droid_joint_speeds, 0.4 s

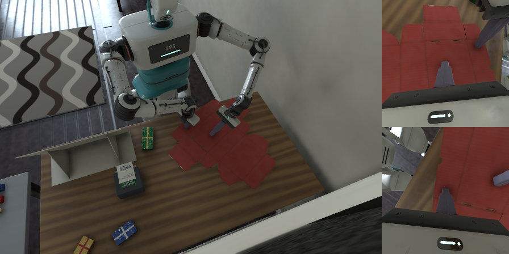R joints 90 12 -118 103 93 -59 -20, 328 -7 17, -14 6 -99, 94 31 -11, 0. L joints 77 45 -106 94 111 -44 -39, 443 96 20, -5 -56 -83, -95 -24 22, 0. Torso joints 373. Base. Camera 876 -334 1042, -44 29 -85, 50 87 3

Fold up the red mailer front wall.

[0.10, -0.23, 0.03, 0.14, 0.02, -0.11, 0.26, 1.00, 0.02, -0.02, -0.06, -0.02, 0.03, 0.04, -0.03, 1.00, 0.002, 0.000, 0.000, 0.000]
